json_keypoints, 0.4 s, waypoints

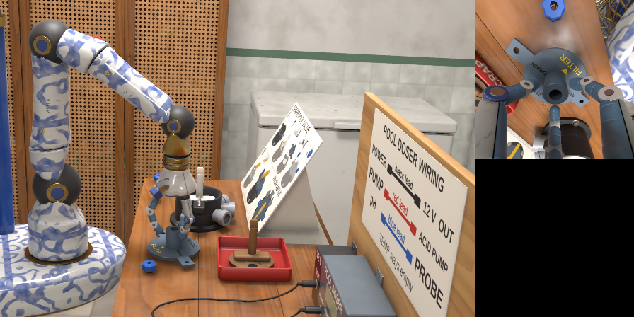R 305 -158 900, 0 1 -100, -26 96 1, 51, tips 0 -34 147, 29 17 147, -29 17 147. Camera -85 -1486 1507, 36 89 -30, 93 -36 6
{"arm": {"points": [304.3, -159.2, 1020.2, 314.1, -192.4, 899.9, 295.2, -123.6, 900.6], "thumb": [0.0, -33.7, 146.8], "index": [29.0, 16.7, 146.9], "middle": [-29.3, 17.0, 146.7]}}

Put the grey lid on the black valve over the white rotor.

{"arm": {"points": [304.1, -159.6, 1006.0, 313.7, -193.0, 885.7, 294.8, -123.8, 886.3], "thumb": [0.0, -34.4, 146.7], "index": [29.1, 16.7, 146.8], "middle": [-29.9, 17.1, 146.7]}}
